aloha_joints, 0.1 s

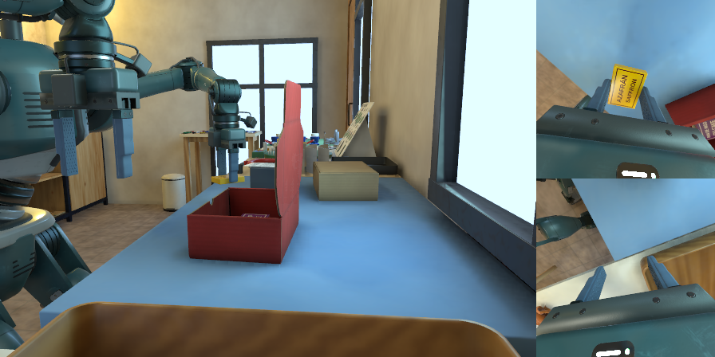R joints 128 64 -113 121 -70 92 -30, 365 -265 176, 0 0 -100, 100 -10 0, 73. L joints 117 60 -120 121 -82 78 -80, 384 258 78, -1 1 -100, 70 -72 -1, 49. Torso joints 346. Base. Camera 681 -736 250, -19 97 -17, 98 19 -1
[2.037, 1.052, -2.101, 2.106, -1.429, 1.366, -1.395, 0.45, 2.229, 1.111, -1.969, 2.117, -1.227, 1.598, -0.521, 0.66, 0.346, 0.000, 0.000, 0.000]

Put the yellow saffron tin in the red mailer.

[2.040, 0.991, -2.079, 2.079, -1.398, 1.377, -1.325, 0.42, 2.228, 1.113, -1.970, 2.115, -1.228, 1.597, -0.525, 0.66, 0.346, 0.000, 0.000, 0.000]
